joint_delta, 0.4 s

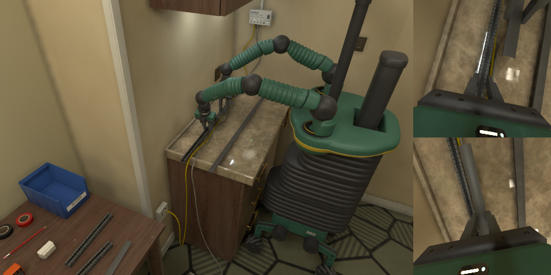R joints -8 60 15 66 -14 55 -68, 603 -37 125, 1 2 -100, -100 -3 -1, 25. L joints 13 72 28 60 -9 51 -88, 636 112 72, 2 -33 -94, -100 -2 -2, 24. Torso joints 668. Base. Camera 77 1329 999, 34 -73 -60, -90 -43 1

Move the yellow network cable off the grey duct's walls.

R478366490795495347585475 L499503502493498508492490 B500500500
